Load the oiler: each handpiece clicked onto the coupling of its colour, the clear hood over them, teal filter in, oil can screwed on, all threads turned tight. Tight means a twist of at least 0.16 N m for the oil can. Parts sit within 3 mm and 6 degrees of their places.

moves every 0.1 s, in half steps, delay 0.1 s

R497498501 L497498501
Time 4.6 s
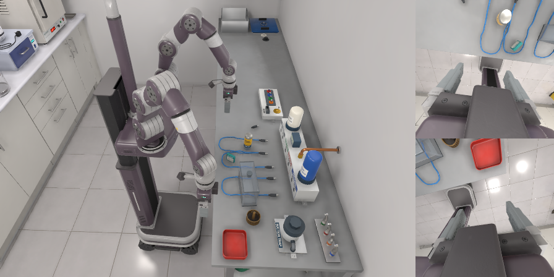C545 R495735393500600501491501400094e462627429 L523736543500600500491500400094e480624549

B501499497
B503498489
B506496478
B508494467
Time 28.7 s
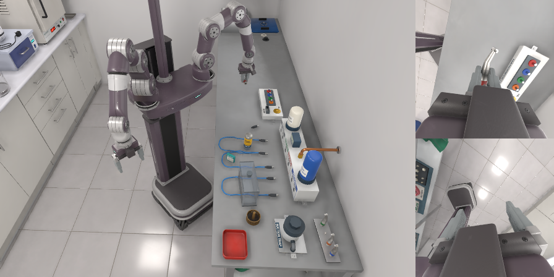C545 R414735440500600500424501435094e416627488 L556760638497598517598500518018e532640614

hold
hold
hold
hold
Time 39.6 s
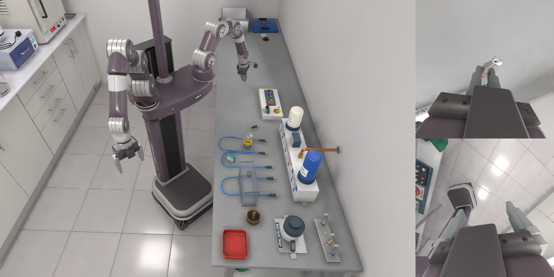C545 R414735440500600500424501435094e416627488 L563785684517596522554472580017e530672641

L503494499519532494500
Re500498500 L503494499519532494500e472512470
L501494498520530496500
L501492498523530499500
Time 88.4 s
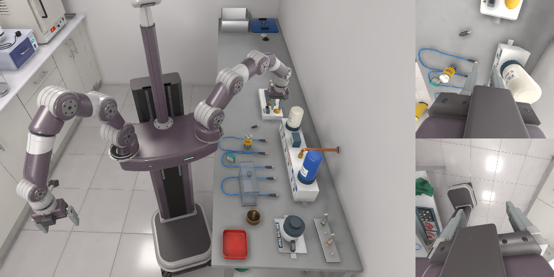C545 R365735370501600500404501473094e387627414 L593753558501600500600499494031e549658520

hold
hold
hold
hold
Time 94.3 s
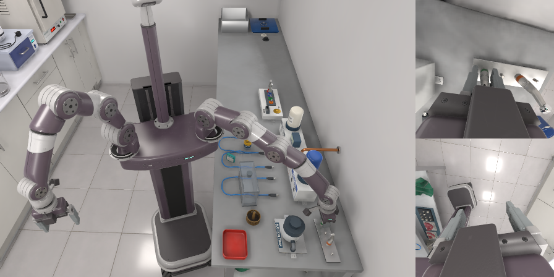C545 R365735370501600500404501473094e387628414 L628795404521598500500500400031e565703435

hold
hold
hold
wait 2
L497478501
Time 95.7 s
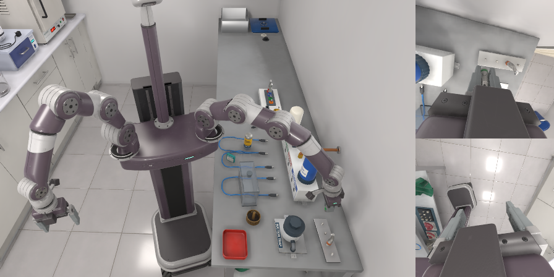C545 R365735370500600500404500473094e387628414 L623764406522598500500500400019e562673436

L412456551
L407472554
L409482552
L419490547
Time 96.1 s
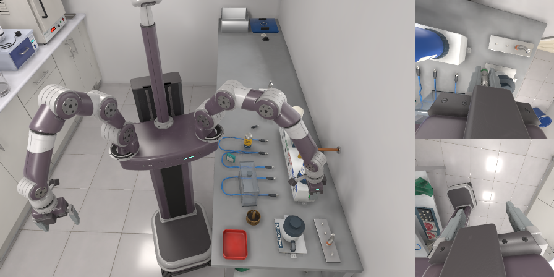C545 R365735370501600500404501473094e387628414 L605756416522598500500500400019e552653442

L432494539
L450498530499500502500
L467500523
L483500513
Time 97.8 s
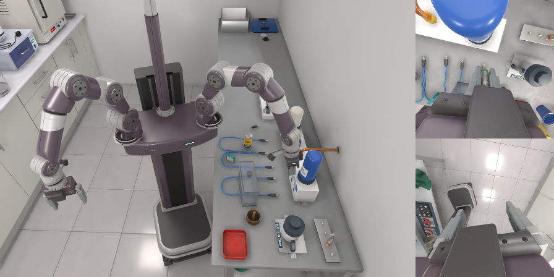C545 R365735396501600500404501473094e387627439 L592755450521598500500500400019e543644473

B443516501
B450513501
B460511501
L497498497 B473508501
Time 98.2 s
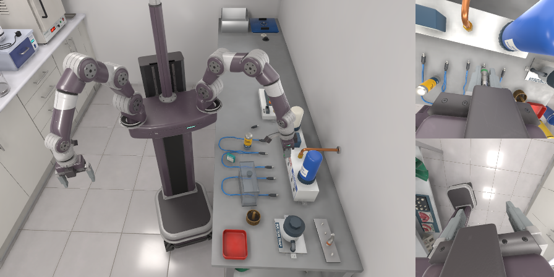C545 R366735420501600500404500473094e387628463 L592756475521598500500499400019e543645497

B486504500
hold
hold
hold
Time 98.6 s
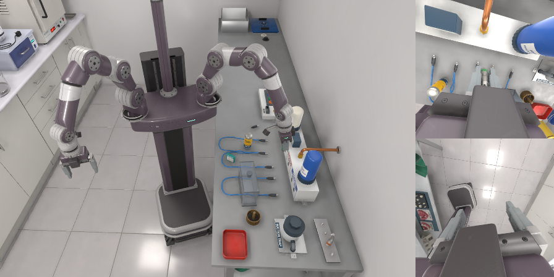C545 R366735428500600500404500473094e388628471 L592756483521598500500500400019e543645505

hold
hold
hold
hold
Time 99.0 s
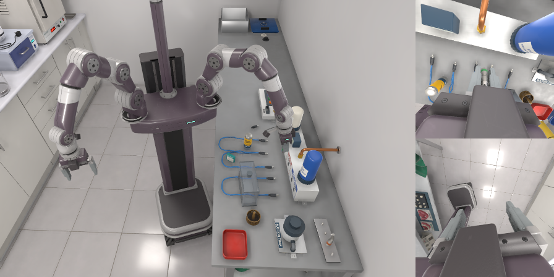C545 R365735427501600500404501472094e387628471 L592756482521598500500500400019e543644505

hold
hold
hold
L500498525500496500500
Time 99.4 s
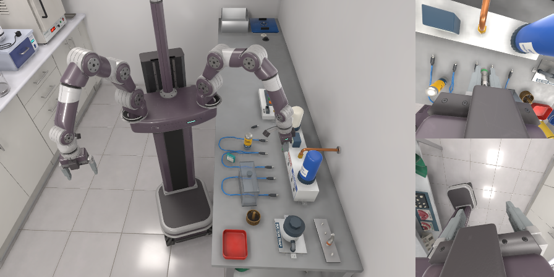C545 R365735427501600500404501473094e388628471 L592756482521598500500500400019e543645505

L504498552500492500500
L507498582500484500500
L509498606500476500500
L512498624500470500500
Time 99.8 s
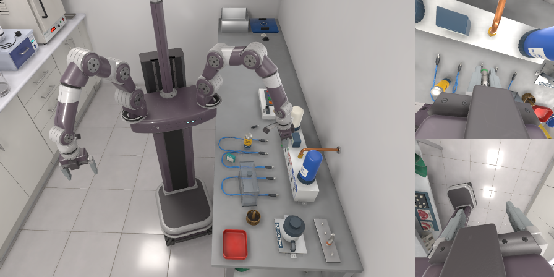C545 R365735427501600500404501473094e387628471 L593756491521598501506500400019e544643510

L511498632500468500500
L510498636502464501500
L510498636502460501500
L513498635502458501500
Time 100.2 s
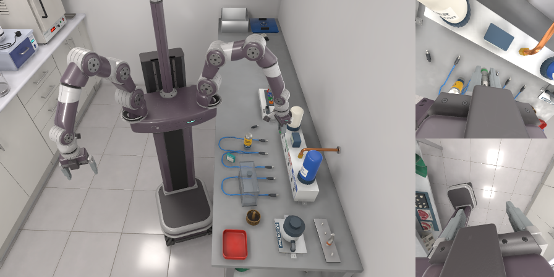C545 R365735427501600500404501473094e387628471 L595756521520598505532499405019e546641526

L513498635503458499500
L512498637503456499500
L510498636502456501500
L511498634502454501500
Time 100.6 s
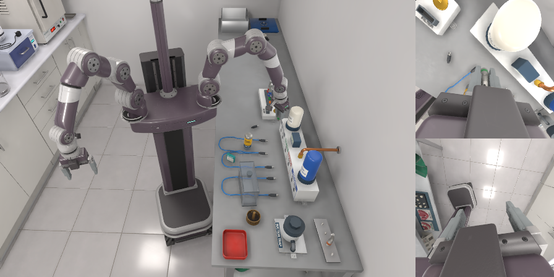C545 R365735427501600500404501473094e387628471 L597756549517598511559498419019e548643540

L513498635502454501500
L513498635502454501500
L511498634502456501500
L511498634504456499500
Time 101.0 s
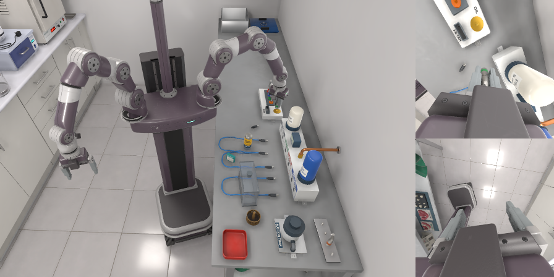C545 R365735428501600500404501473094e387628471 L599756573513598515579499439019e550646551

L511498634504458499500
L511500634502460501500
L511504634502462501500
L511512632503464499500
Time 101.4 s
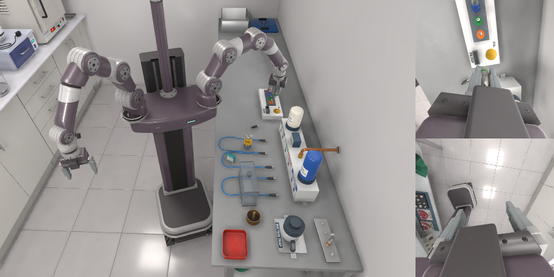C545 R365735428501600500404501473094e387628471 L601756601507598518594500466019e552653564

L511522628503466499500
L510544611503470499500
L507564589503476499500
L505576550503486499500
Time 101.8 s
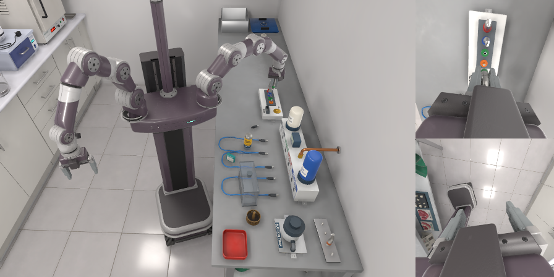C545 R365735428501600500404501473094e387628471 L602763629502598519600500491019e555675581

L503574518503494499500
L502558501
L499538496
L499516497
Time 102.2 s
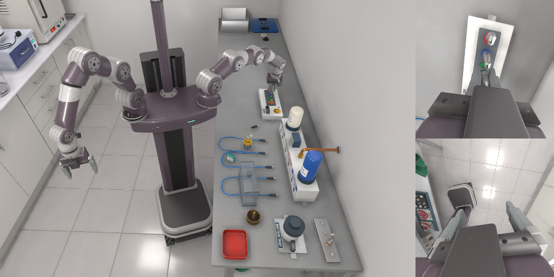C545 R366735428501600500404501473094e387628471 L603776634501598520600500496019e557685583

L499504497
hold
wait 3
L499498497
hold
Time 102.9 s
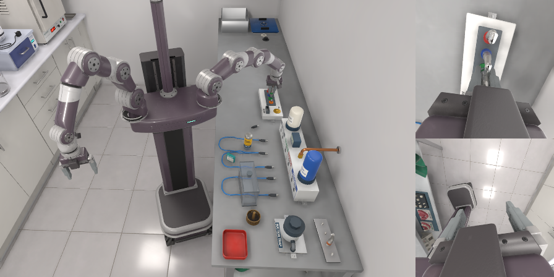C545 R366735428501600500404501473094e387628471 L603779633501598520600500496019e557687583

hold
L499496497
hold
hold
L499498497
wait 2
L498498499
L496502499
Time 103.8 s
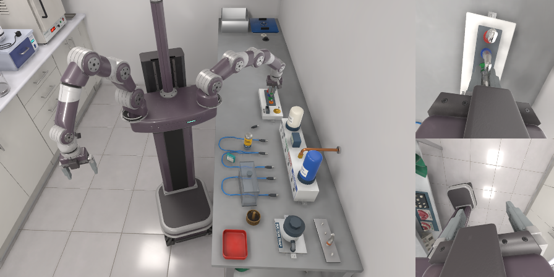C545 R366735428501600500404501473094e387628471 L603779633501598520600500496019e557687583

L496504499
L498508499
L498508499
L498510499
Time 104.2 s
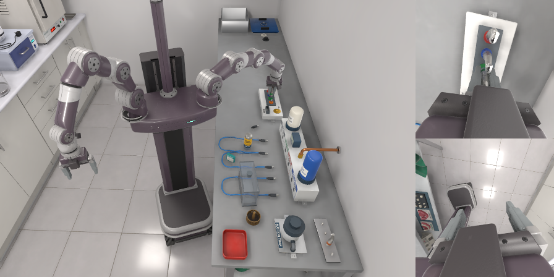C545 R366735428501600500404501473094e387628471 L603781633501598520600500496019e557688583

L498508499
L498510499
L498508499
L500508500
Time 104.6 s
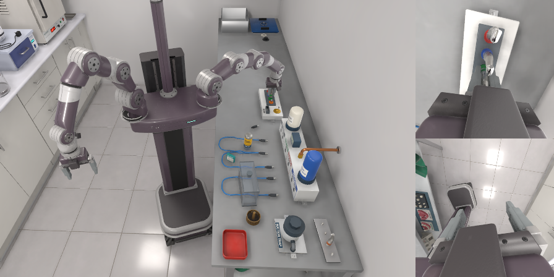C545 R366735428501600500404501473094e387628471 L603783633501598520600500496019e557690583

L500508500
L498508499
L498508499
L498510499
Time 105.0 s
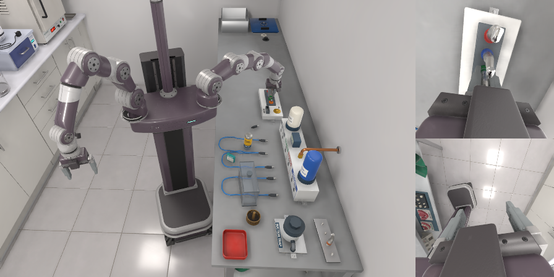C545 R366735428501600500404501473094e387628471 L603785633501598520600500496019e557692583

L500510500
L500516500
L500498500
hold
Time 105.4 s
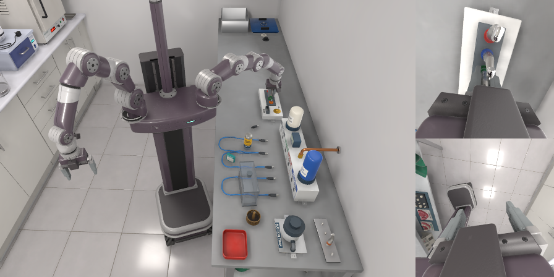C545 R365735427501600500404501473094e387628471 L603785633502598521600499496019e557693583

hold
hold
hold
hold
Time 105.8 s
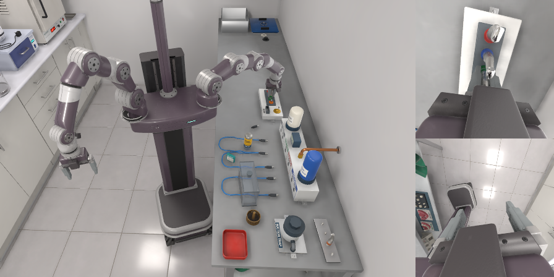C545 R365735428501600500404501473094e388628471 L603785633501598520600500496019e557692583

L497502501
L497506501
L497512501
L500516500
L500520500
L500526500
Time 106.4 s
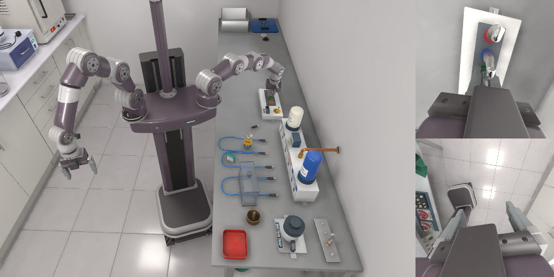C545 R365735427501600500404501473094e387628471 L603785633502598521600499496019e557693583

L498530499
L498534499
L499538502
L499542502
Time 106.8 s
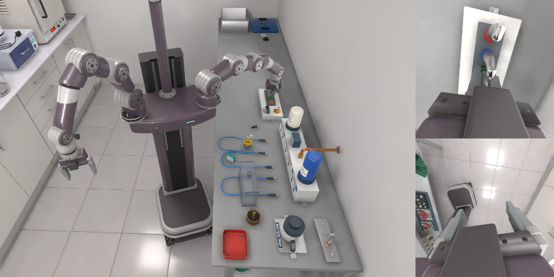C545 R365736427501600500404501473094e387628471 L603786633502598521600499496019e557694583

L499546502
L498546499
L505504504500500500500
hold
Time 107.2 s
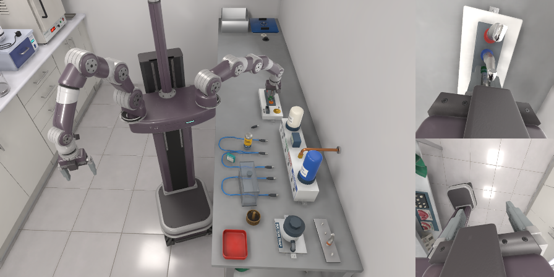C545 R364736427501600500404501473094e388628471 L603787633502598521600499496019e557696583

hold
hold
hold
hold
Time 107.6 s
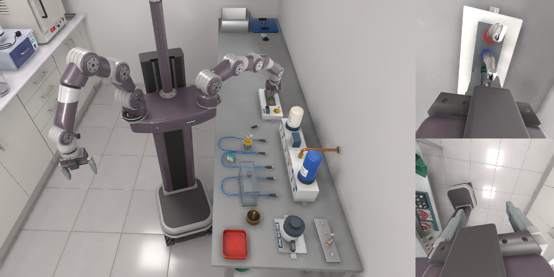C545 R365735427501600500404501473094e388628471 L603787633502598521600499496019e557695583

hold
L505502504
L506498502
L506494502
L506490502
